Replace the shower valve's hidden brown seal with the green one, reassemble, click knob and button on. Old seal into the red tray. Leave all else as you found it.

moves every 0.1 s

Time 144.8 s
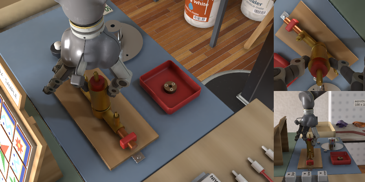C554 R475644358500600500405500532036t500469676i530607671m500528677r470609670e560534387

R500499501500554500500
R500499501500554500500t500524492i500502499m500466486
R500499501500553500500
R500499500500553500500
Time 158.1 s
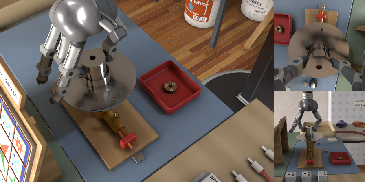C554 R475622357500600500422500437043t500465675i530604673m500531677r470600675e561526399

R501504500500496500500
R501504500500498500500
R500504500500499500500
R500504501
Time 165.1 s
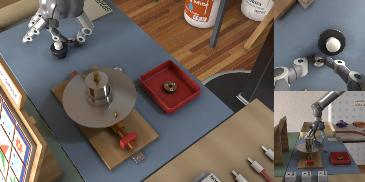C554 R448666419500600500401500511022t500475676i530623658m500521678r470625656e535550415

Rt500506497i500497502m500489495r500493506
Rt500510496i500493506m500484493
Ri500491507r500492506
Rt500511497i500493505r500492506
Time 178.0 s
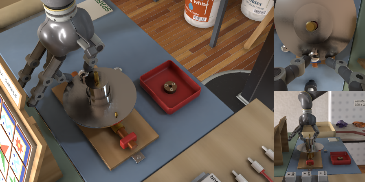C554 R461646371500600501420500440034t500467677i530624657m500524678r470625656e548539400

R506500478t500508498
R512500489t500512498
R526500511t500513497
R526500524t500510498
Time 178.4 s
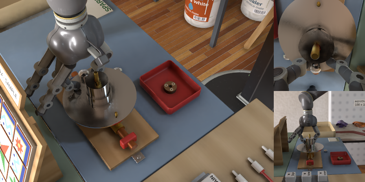C554 R468646368500600500420500440028t500474676i530624657m500525678r470625656e552534399

R507499518t500503499
R490501510t500498500
R486501513t500495501m500494498
R489500520m500494498
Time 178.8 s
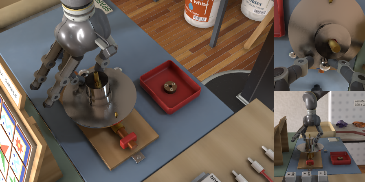C554 R469646372500600499421499439033t500475675i530624657m500532679r470625656e553532402

R494500523m500491498
R489501509m500486497
R474500486m500485497
R474501475
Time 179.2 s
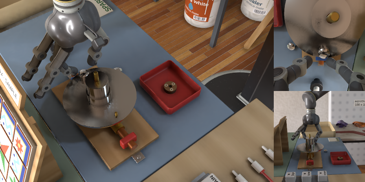C554 R462645375500600500420500440027t500473676i530624657m500523677r470625656e548537402

R493502483m500501500
R509499489m500504501
R513500485t500505499
R511501480m500503501
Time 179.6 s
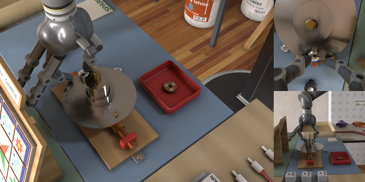C554 R461646371500600501420500440033t500467677i530624657m500524678r470625656e548539400

R507500476t500507499
R512500488t500511498
R526500512t500513497
R526500525t500510498
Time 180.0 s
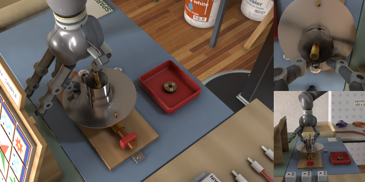C554 R468646368500600500420500440028t500474676i530624657m500525678r470625656e552534399

R507499517t500504499
R490501509t500498500
R487501513t500496501m500494499
R489499521t500496501m500495499
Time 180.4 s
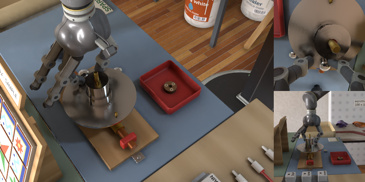C554 R469646372500600499420499439033t500475675i530624657m500532679r470625656e553532402

R494500523t500497501m500491498
R494501513m500486497
R488501497m500484496
R488500485m500488497
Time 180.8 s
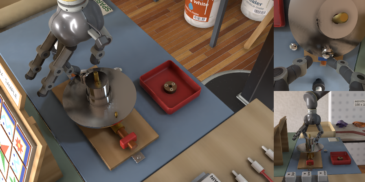C554 R464646377500600500420499441028t500473676i530624657m500524678r470625656e550534404

R498500482m500497499
R506499486t500505500m500497501
Rm500502502
Rt500505500m500502501
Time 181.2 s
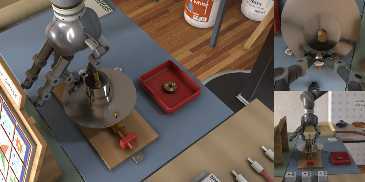C554 R465646371500600500420500440023t500475676i530624657m500521678r470625656e550536401

Rt500501500m500499500
R500500500500508500500t500505498i500497502m500491497r500497503
R499501500500522500500t500509496i500493506m500484494r500493506
R499501500500531500500t500512495i500493506m500481492r500493506
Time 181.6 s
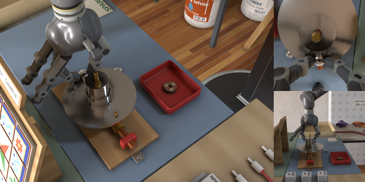C554 R465646372500600500411500454020t500477676i530621659m500520677r470623659e550536400

R500500500500533500500i500492506m500483494r500492506
R500500500500533500500t500512496i500492506m500483494r500492506
R500500499500534500500i500492506r500492506
R500500499500526500500i500492505r500492505
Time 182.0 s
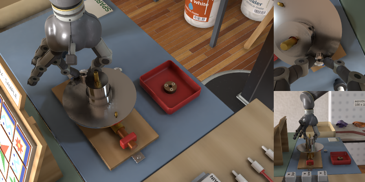C554 R465646372500600500400500504019t500477675i530612667m500519677r470613666e552537396

R500500500500512500500i500492505r500492505
Ri500492505r500492505
Ri500492505r500492505
Ri500493504r500493504
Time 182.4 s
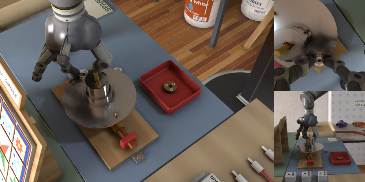C554 R465646371500600500401500514019t500477675i530602673m500520677r470603673e552537395

hold
hold
Rr500498501
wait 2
R499500501t500506498m500491497
R499499501t500501500m500499500r500501500
Rt500499500m500502500
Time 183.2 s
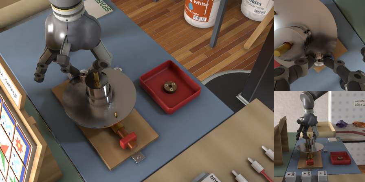C554 R465646372500600500401500514020t500476676i530598675m500520678r470598675e552537395

R500499501t500498500m500503500
R500497500t500497500m500504500
R501493501500501500500t500497500
R505490505500505500500i500502499m500503500r500501499
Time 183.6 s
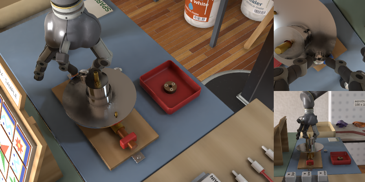C554 R465644372500600500401500515027t500473676i530598675m500524678r470599675e553536395

R511490512500510500500t500497500i500514492m500504500r500511493
R521494523500517500500i500516490r500517489
R528500531500523500500t500498500i500514490m500503500r500519487
R529508531500523500500i500511491r500514490
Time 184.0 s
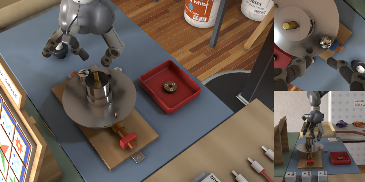C554 R473642381500600500408500539034t500470676i530613667m500528678r470614666e560528398

R525516527500521500500t500499500i500511491r500509492
R518527518500518500500i500509493r500505495
R513534511500514499500r500504496
R508531505500508499500r500505496
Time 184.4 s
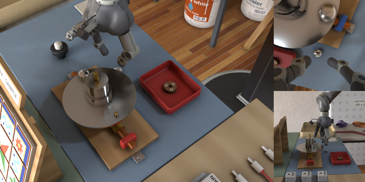C554 R482653390500600500422500563035t500470676i530624657m500528678r470620662e562526397

R504522502
R502510501r500504496
hold
Rr500501499
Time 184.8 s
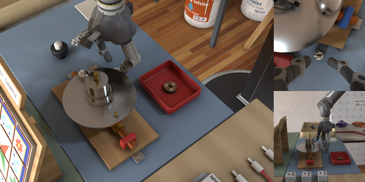C554 R483659391500600500424500565035t500470676i530624657m500528678r470624657e560528397

hold
hold
hold
R500500499
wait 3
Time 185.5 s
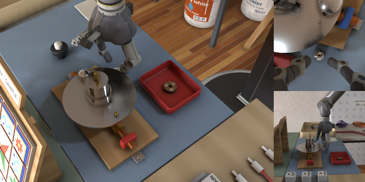C554 R483659390500600500424500565035t500470676i530624657m500528678r470625657e560528396

R501508500
R501516500t500504500m500496500
R500518500t500511500m500489500
R500514500t500504499i500499501m500496499r500499501
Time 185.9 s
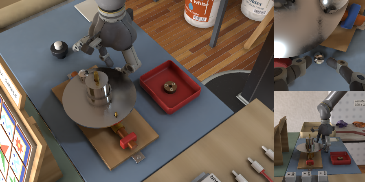C554 R483664390500600500424500565028t500473676i530624657m500525678r470625657e558531396

R501507500t500503500i500501500m500498500r500499500
Rt500502499m500498499
Rt500506499i500497502m500490498r500497503
Rt500510497i500493506m500484495r500495504
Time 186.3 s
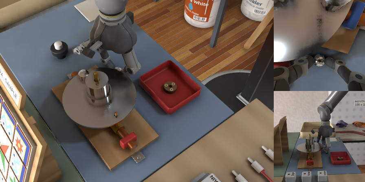C554 R483666390500600500424501565022t500476675i530623658m500521677r470624657e557531395

Rt500512496i500491507m500483494r500492506
Ri500493506r500492506
Ri500495504r500492506
Ri500497502r500492505
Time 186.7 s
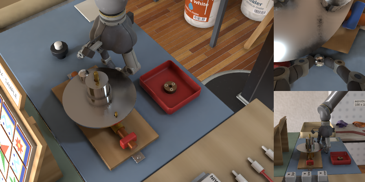C554 R483666390500600500424501565019t500477675i530611668m500520677r470614665e557531395

Rr500492505
R500496500i500498501r500492505
R500490499r500492505
R501475497501497500500r500492504
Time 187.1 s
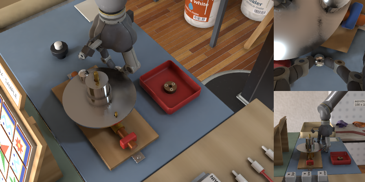C554 R483664390500600499424500565019t500477675i530605672m500520677r470604671e558530396

R504461493501492500500r500492504
R507450484500482500500i500504497r500493504
R508446476500472500500
R508448466500467500500
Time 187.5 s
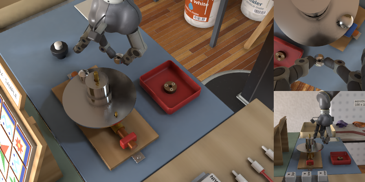C554 R486643384499600500409499542019t500477675i530602674m500520677r470596676e568521399

R508455459500466499500
R509466454501465499500
R509478453501464500500
R506493455500466500500
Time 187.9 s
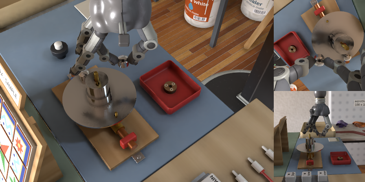C554 R490628364499600500401499489019t500477675i530602674m500520677r470595676e573518399

R502507459500467499500
R494522464500469499500
R487531469500472500500e478525482
R487529478499483500500e482523484
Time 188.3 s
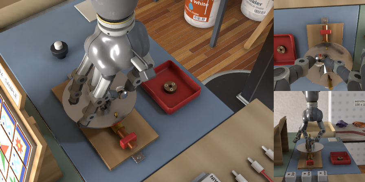C554 R488636348500600501417501444019t500477675i530602674m500520677r470595676e566526392

R490521486
R495509494
R499502499
hold
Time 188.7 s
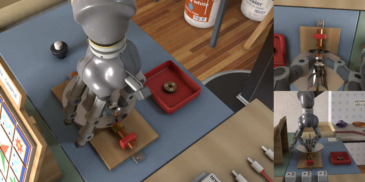C554 R485641344500600500420500440019t500477675i530602674m500520677r470595677e562531389

hold
hold
R500502501
R500504502
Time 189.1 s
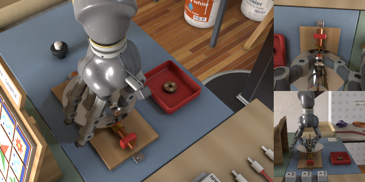C554 R485642344500600500420500441019t500477675i530602674m500520677r470595677e562531389

R500506501
R500506500
R500505500
R500505500
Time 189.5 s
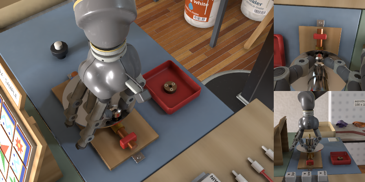C554 R485644344500600500420500441019t500477675i530602674m500520677r470595677e562531389

R500505500
R500505500
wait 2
Rt500505498i500503498m500492497
R500500500t500499500i500501500m500499500
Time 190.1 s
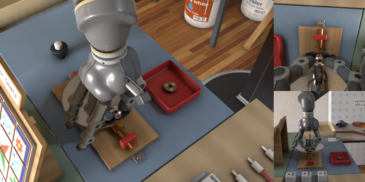C554 R485646344500600500420500441019t500477675i530601674m500520677r470595677e561532389

Rt500498500m500501500
R500500499t500497500m500503500
R505500494
R512499489m500502500r500502499
